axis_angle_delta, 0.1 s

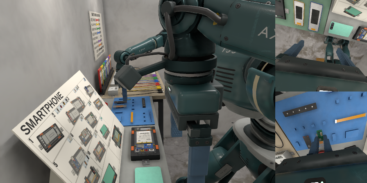R 440 -333 884, 0 -1 -100, -1 100 -1, 16. L 301 315 1051, 0 0 -100, 0 -100 0, 110. Base. Camera 368 562 1248, 1 -94 -35, -100 1 -5

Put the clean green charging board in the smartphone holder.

right position: -1.8 5.1 -0.1; rotation: 0.01 0.08 -1.00 0.5; gripper: 1.1
left position: 0.0 0.0 0.0
base: 0.0 0.0 0.0
